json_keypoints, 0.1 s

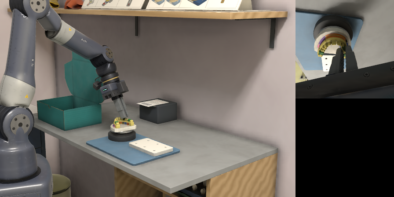R 451 112 88, 28 -29 -91, 69 72 -2, 8. Camera 72 -1333 480, 30 93 -22, 95 -31 0
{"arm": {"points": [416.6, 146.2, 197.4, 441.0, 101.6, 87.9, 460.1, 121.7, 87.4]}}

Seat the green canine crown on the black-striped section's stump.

{"arm": {"points": [416.9, 146.9, 195.1, 442.2, 103.2, 85.5, 459.6, 121.5, 85.1]}}
